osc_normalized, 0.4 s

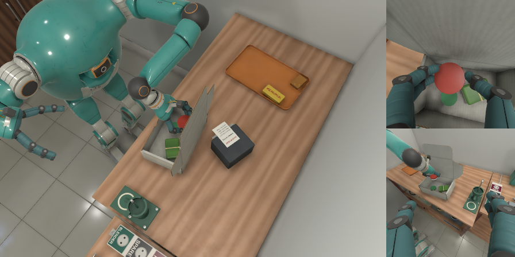R 362 -278 1125, 62 57 -53, 68 -74 0, 126, tips 0 -75 146, 12 74 147, -12 74 147. L 543 63 921, 50 32 -81, 43 -90 -9, 50, tips 0 34 145, 12 -29 146, -12 -37 147. Base. Camera 908 -279 1904, -30 31 -90, 74 67 -1

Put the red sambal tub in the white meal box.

[0.000, 0.000, 0.000, 0.000, 0.000, 0.000, -1.00, 0.000, 0.000, 0.000, 0.000, 0.000, 0.000, 0.000, 0.000, 0.000, 0.045, 0.012, -0.334, 0.000, 0.000, 0.000, 0.44, 0.000, 0.000, 0.000, 0.000, 0.000, 0.000, 0.000, 0.000, 0.000, 0.000, 0.000, 0.000]
